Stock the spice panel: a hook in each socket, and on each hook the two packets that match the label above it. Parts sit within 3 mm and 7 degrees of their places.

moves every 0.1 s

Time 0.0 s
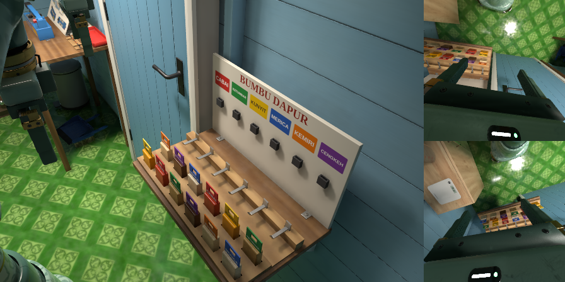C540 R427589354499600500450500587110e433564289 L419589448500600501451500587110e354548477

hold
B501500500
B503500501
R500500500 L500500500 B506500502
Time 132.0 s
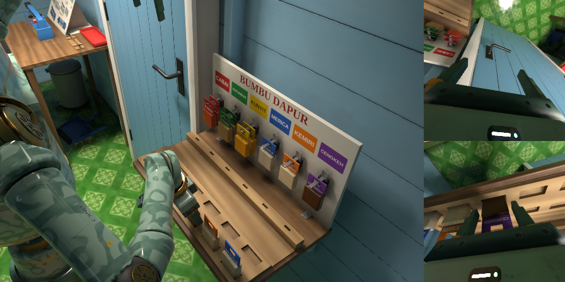C540 R484685392525595518444499583072e467626310 L452588505507597523431488572110e379549509

hold
R500499500
R500499500500500500479
hold
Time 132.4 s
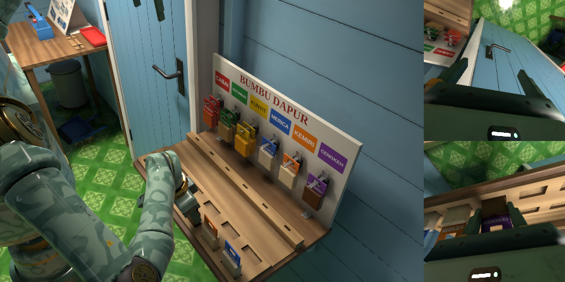C540 R485685392525595518444499583055e467626310 L452588505507597523431488572110e379549509

hold
hold
R499499500500500500492
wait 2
R500490500
R502480501
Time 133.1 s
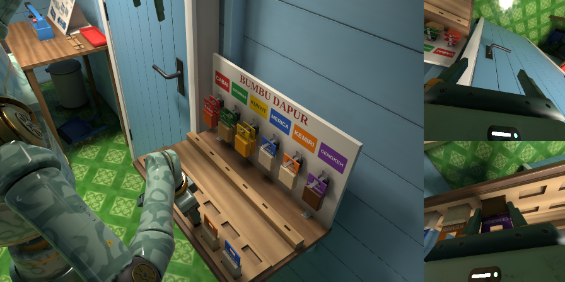C540 R484683392525595518444499583056e467626310 L452588505507597523431488572110e379549509

R509471506
R519465511
R532470511
R542478506
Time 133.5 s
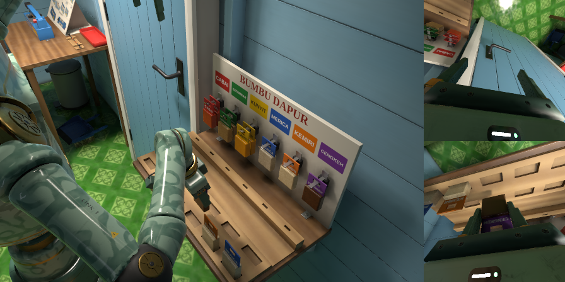C540 R493670395525595518444499583056e472622314 L452588505507597523431488572110e379549509

R547487496
R549494488
R550496484e500498498
R549497483500499499500
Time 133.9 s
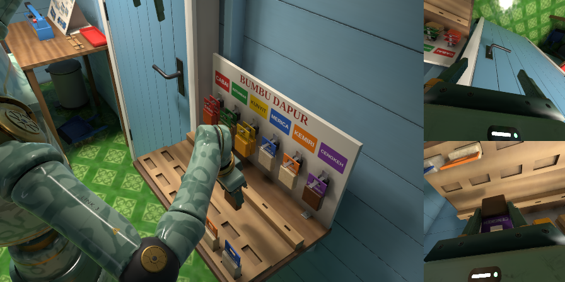C540 R515666391524595519444498583056e474620315 L452588505507597523431488572110e379549509

R549498483
R549497484
R549497485
R548498486
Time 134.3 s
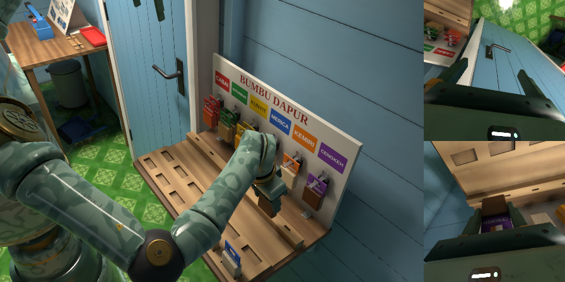C540 R534665385524595519443498582056e477620319 L452588505507597523431488572110e379549509

R544499494
R537499503
R525500506
R513501506
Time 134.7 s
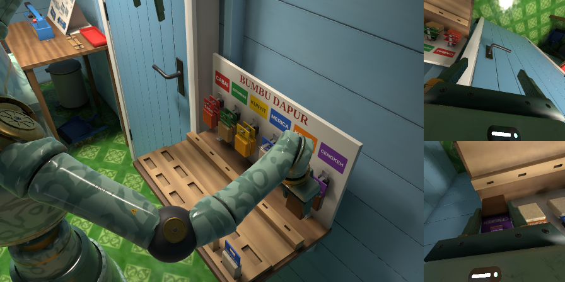C540 R553664384525595519443498582056e481620331 L452588505507597523431488572110e379549509

R505500503500500499500
hold
hold
hold
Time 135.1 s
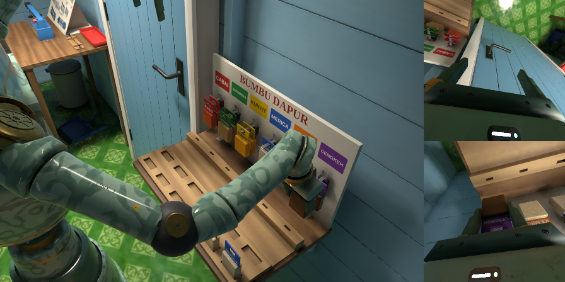C540 R555664385525595520443498582056e482620333 L452588505507597523431488572110e379549509

R506500504499500500500
R512500507
R513501509500499498500
R511503508501500497500
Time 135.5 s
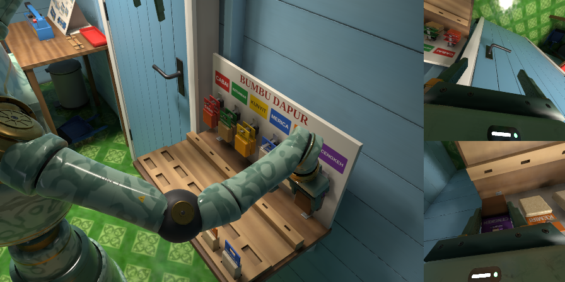C540 R560665388526595519443499582056e484619339 L452588506507597523431488572110e379549509

R507505505
R503505503
hold
hold
hold
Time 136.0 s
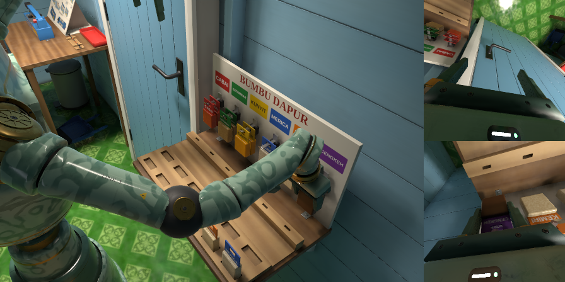C540 R561667389527594520443499582056e484620342 L452588505507597523431488572110e379549509

R499500499500500500516
hold
hold
hold
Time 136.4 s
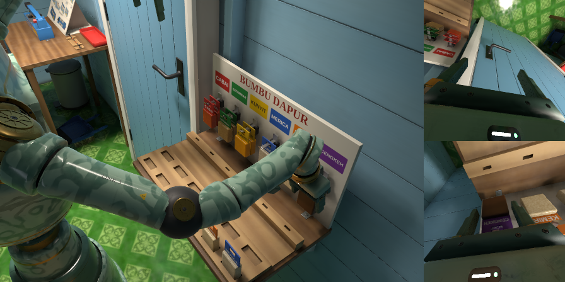C540 R561667389527594520443499582072e484620341 L452588505507597523431488572110e379549509

R496499497
R489499492
R479499484
R468498477
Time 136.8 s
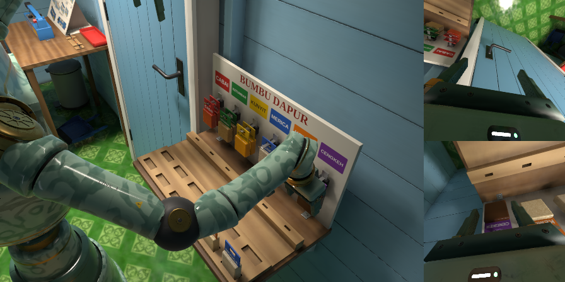C540 R556667386528594519443500582072e481621334 L452588505507597522431488572110e379549509

R461498472
R458499470
R457500470
R457501470
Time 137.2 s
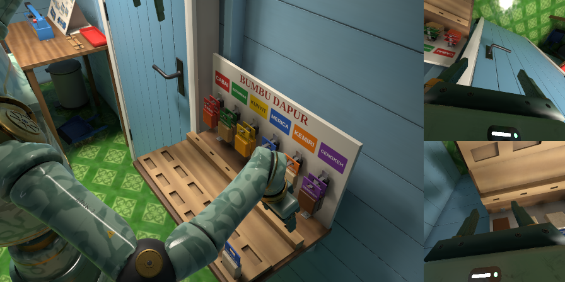C540 R538666373528594519443500582072e472617310 L452588505507597522431488572110e379549509

R457501470500501502500
R457500470
R459500472
R463500475
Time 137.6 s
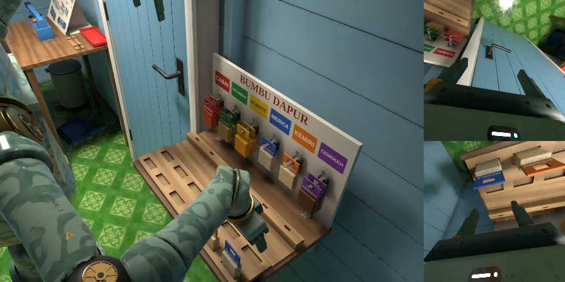C540 R519667361527594518444500583072e463597294 L452588505507597523431488572110e379549509

R471500481
R482500488
R491500493
hold
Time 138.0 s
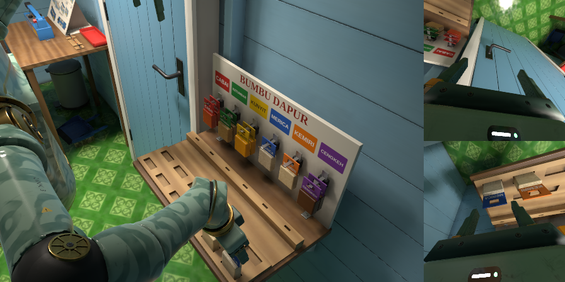C540 R510667355527595519444499583072e459583291 L452588505507597523431488572110e379549509

R499499499500500501500
hold
hold
R500507500
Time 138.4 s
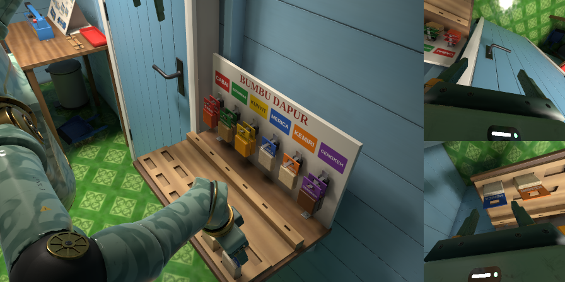C540 R510667355526595519444499583072e459582291 L452588505507597523431488572110e379549509

R500515500
R499524500
R499530500
R500527500
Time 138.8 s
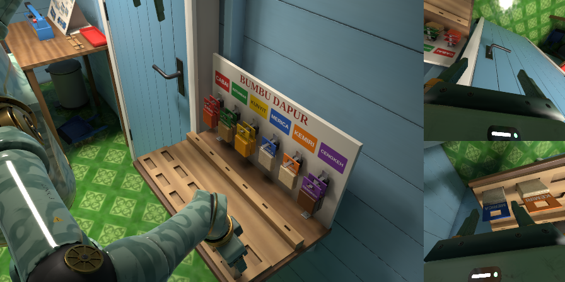C540 R510677355526595519444499583072e461590292 L452588505507597523431488572110e379549509

R499521501
R499514501
R500508500
hold
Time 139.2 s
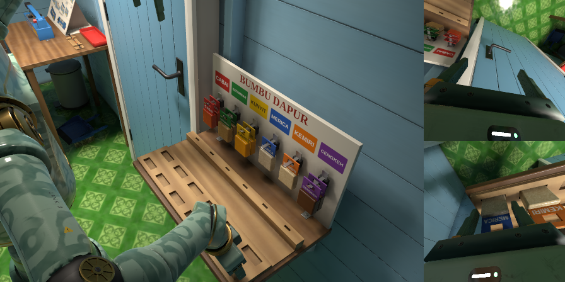C540 R510684355526595519444499583072e461596293 L452588505507597523431488572110e379549509

R499500500
R499500500500500500479
hold
hold
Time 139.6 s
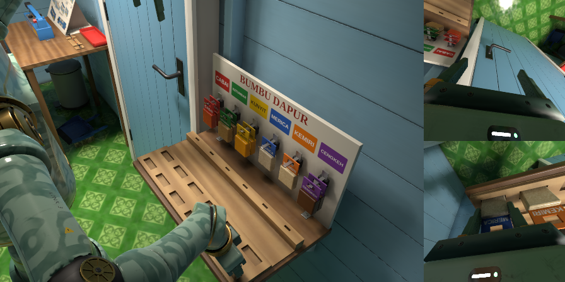C540 R510685355526595519444499583056e461596293 L452588505507597523431488572110e379549509

hold
hold
R500499500500500500492
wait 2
R500490500
R501480501
R509471506
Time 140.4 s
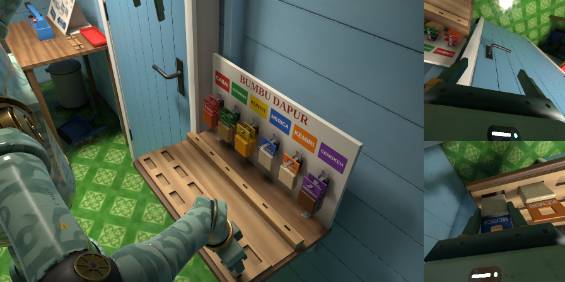C540 R511679356526595519444499583056e461593292 L452588505507597523431488572110e379549509

R517466514
R520470526
R520478537
R513487546
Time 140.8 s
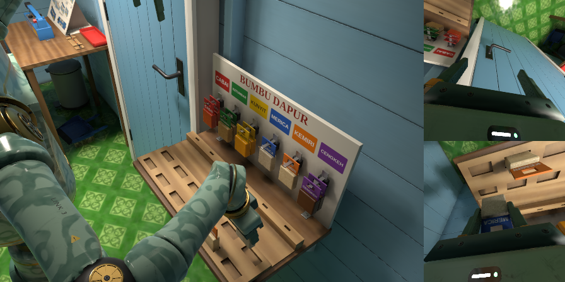C540 R519667368525595519444498583056e465603297 L452588505507597523431488572110e379549509

R506494551
R503497553
R501497553
R501496552
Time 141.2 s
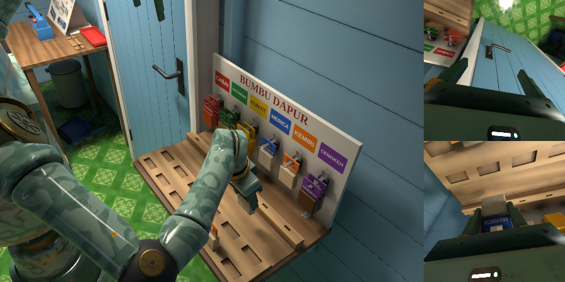C540 R521665392525595519444499583056e473621315 L452588505507597523431488572110e379549509

R502496551500499500500
R503497551
R504497550
R509498543
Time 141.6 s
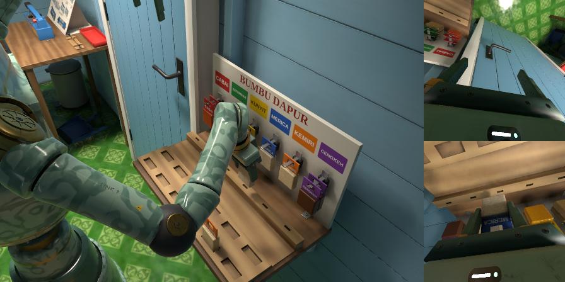C540 R523664411524595518443499582056e480627337 L452588505507597523431488572110e379549509

R514499533
R514500520501499499500
R510500510
R505500503
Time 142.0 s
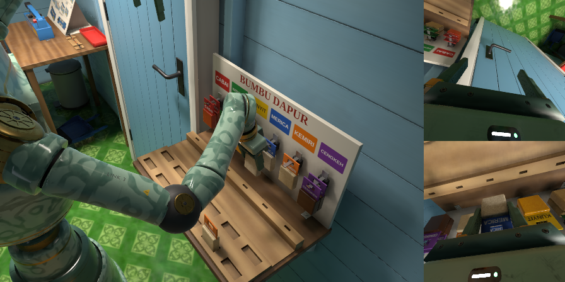C540 R529664422525595519443498582056e481627349 L452588505507597523431488572110e379549509

hold
hold
hold
hold
R506500503500501500500
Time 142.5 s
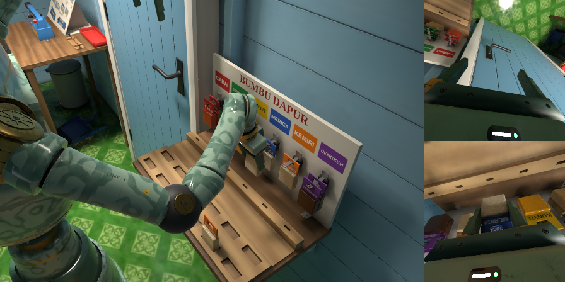C540 R529664422525595519443498582056e481627349 L452588505507597523431488572110e379549509

R512501507
R512502508500500498500
R511503508501500497500
R507504505
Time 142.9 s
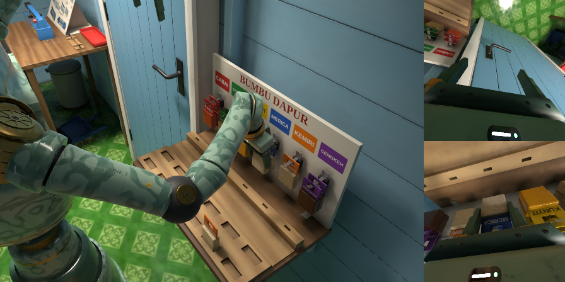C540 R535666426527594520443499582056e482627354 L452588505507597523431488572110e379549509

R503505502501500499500
hold
hold
hold
R499501500500500500516
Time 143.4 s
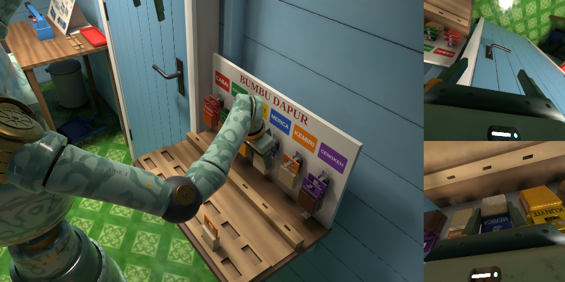C540 R535667426528594520443499582056e481627355 L452588505507597523431488572110e379549509

hold
hold
R500499499
R495498496
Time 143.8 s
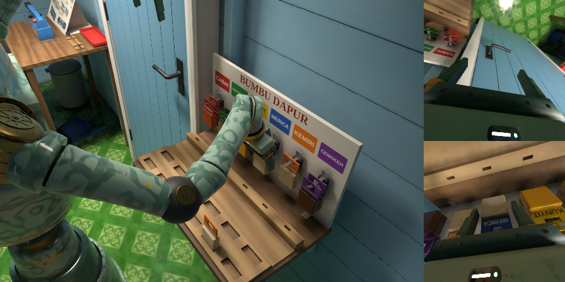C540 R535667426528594520443499582072e481627355 L452588505507597523431488572110e379549509

R487498491
R477498483
R468498474
R464499465
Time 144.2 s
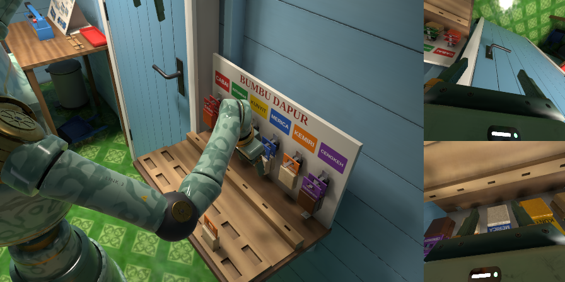C540 R525667419528594520443499582072e480629343 L452588505507597522431488572110e379549509

R467500458
R470500454499501502500
R472500452
R474501451
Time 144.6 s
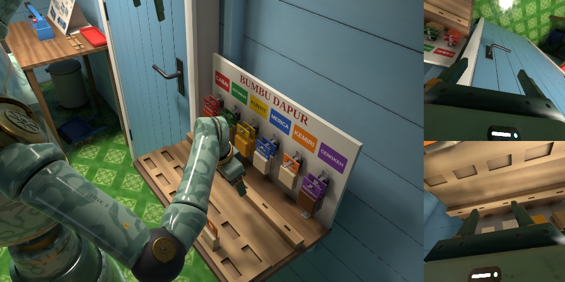C540 R512667399528594519444499583072e474625320 L452588505507597522431488572110e379549509

R474501450500500502500
R475501453
R477500458499500502500
R482500468
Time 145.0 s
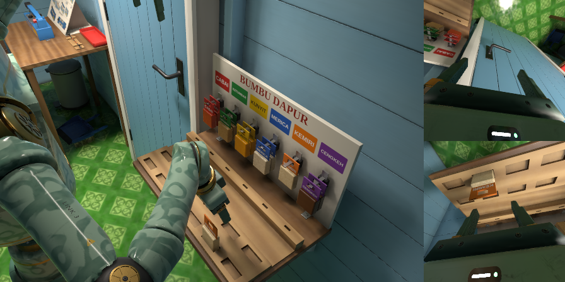C540 R500667379526595519444499583072e466609300 L452588505507597523431488572110e379549509

R488500479
R494500489
R498500496
hold
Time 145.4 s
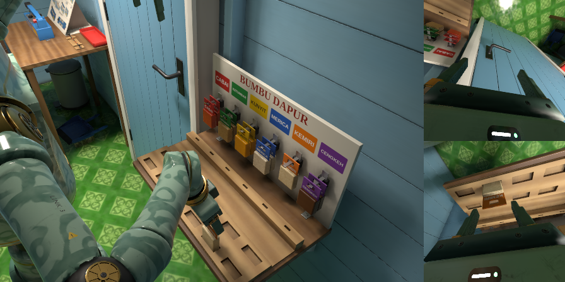C540 R497667374525595519444499583072e464601295 L452588505507597523431488572110e379549509

hold
R499506499
R499514499
R499524500
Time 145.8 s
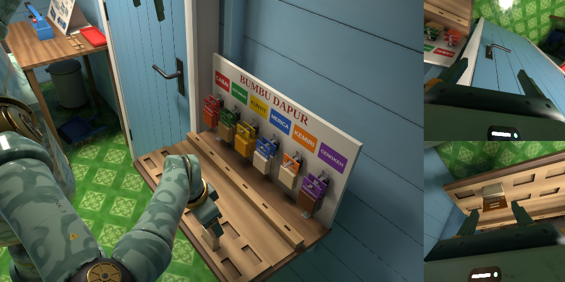C540 R497671373525595519444499583072e463602295 L452588505507597523431488572110e379549509

R500529500
R500527500
R499521500
R499514500
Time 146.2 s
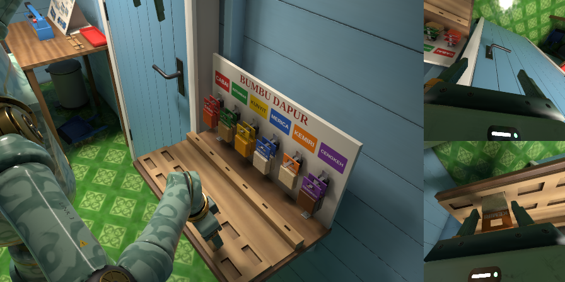C540 R497681373525595519444498583072e463609297 L452588505507597523431488572110e379549509

R499508500
hold
hold
hold
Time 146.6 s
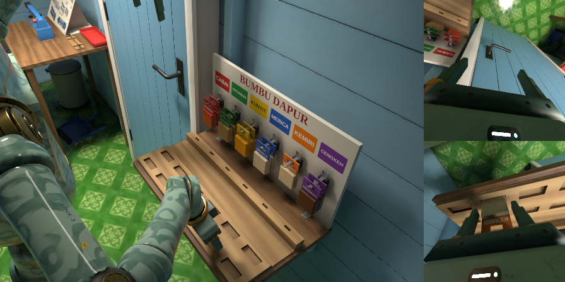C540 R497684374525595519444498583072e463611297 L452588505507597523431488572110e379549509

R500500500500500500479
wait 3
R500500500500500500492
hold
hold
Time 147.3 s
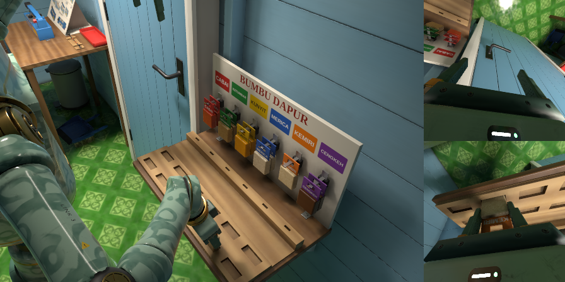C540 R497684374525595519444499583056e463611297 L452588505507597523431488572110e379549509

R500490500
R501478501
R510469507
R521465514
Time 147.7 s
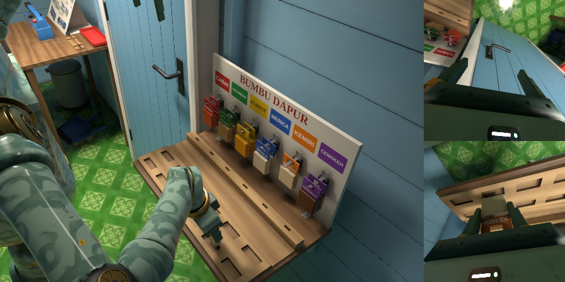C540 R499676375525595519444499583056e464608297 L452588505507597523431488572110e379549509

R531470522
R539478527
R542487529
R543492530
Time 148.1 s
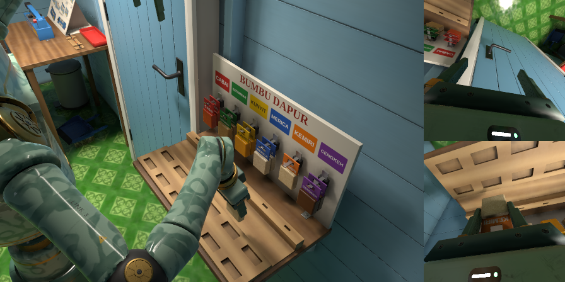C540 R513666384525595519444498583056e471618310 L452588505507597523431488572110e379549509

R543495530
R543496530500500499500
R539497527
R533498523
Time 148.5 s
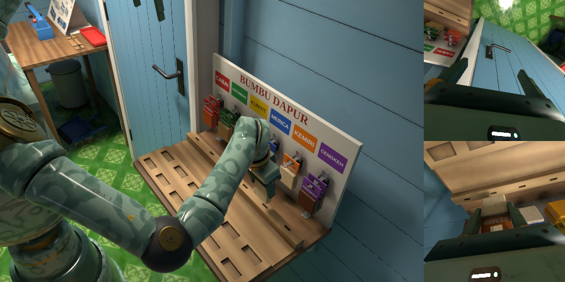C540 R534664398524595519444498582056e479624330 L452588505507597523431488572110e379549509

R523500516500500498500
R513501509
R506500503
hold
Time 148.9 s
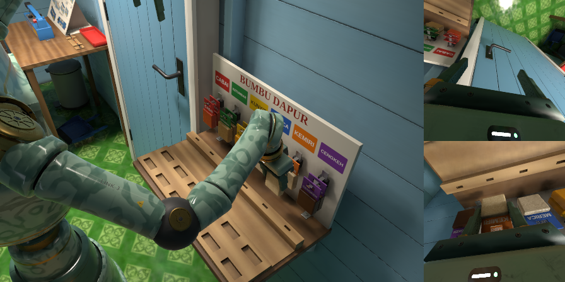C540 R542664403525595519443498582056e481624338 L452588505507597523431488572110e379549509

hold
hold
R506501504
R512501508
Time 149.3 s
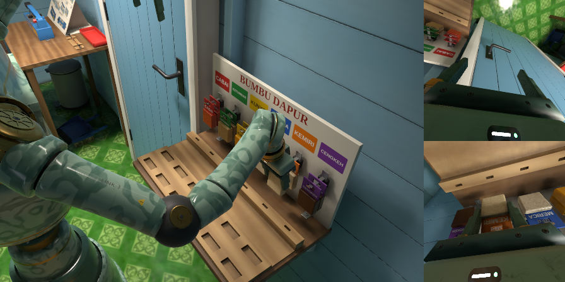C540 R544664405525595519443498582056e482624340 L452588505507597523431488572110e379549509

R512502510500499499500
R511503509501499497500
R507505505
R503505502
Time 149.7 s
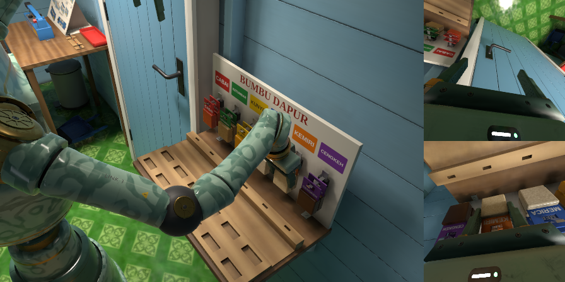C540 R548666408527594520443499582056e483624345 L452588505507597523431488572110e379549509

hold
R499501500
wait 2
R499501500500500500516
hold
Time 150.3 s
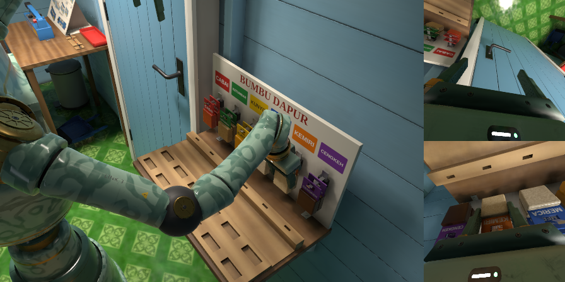C540 R548667408528594520443499582068e482624345 L452588505507597523431488572110e379549509

hold
hold
R496499497
R490499493
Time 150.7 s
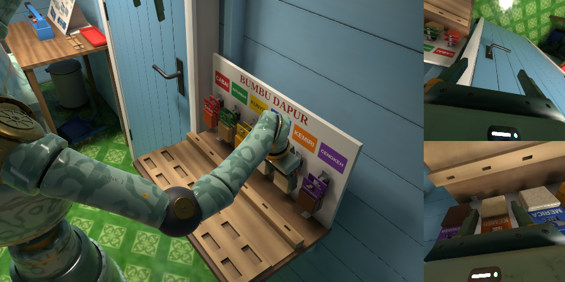C540 R548667408528594520443499582072e482625345 L452588505507597523431488572110e379549509

R482498486
R472496481
R465492481501500499500
R462486486502500498500
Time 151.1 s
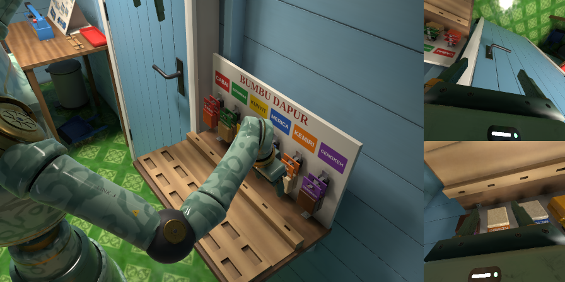C540 R536665400529593521443499582072e479625331 L452588505507597523431488572110e379549509

R461481493503500497500
R461477500504500496500
R463476502504500495539
R467478502503500496500
